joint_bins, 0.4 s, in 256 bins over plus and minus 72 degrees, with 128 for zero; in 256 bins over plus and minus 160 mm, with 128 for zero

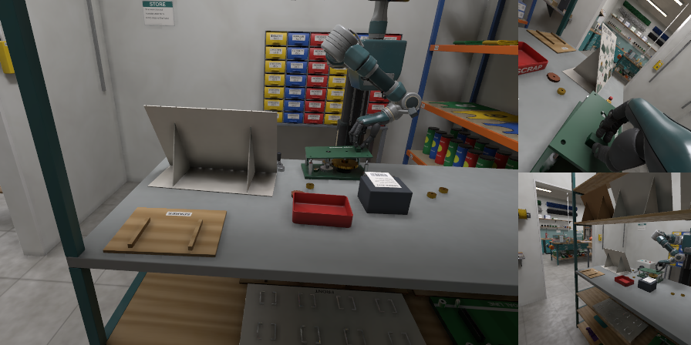R joints 101 20 -129 102 -97 108 -7, 479 -177 118, 3 -31 -95, -5 -95 30, 8, tips 18 35 124, 23 58 124, 6 57 123, -10 43 56, -22 42 51. Torso joints 760. Base. Camera 1533 -607 455, -92 6 -39, 5 100 2

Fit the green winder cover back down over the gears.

127 124 126 126 127 131 125 0 126 130 126 128 128 128 128 129 129 128 128 128 128 128 128 128 128 128 128
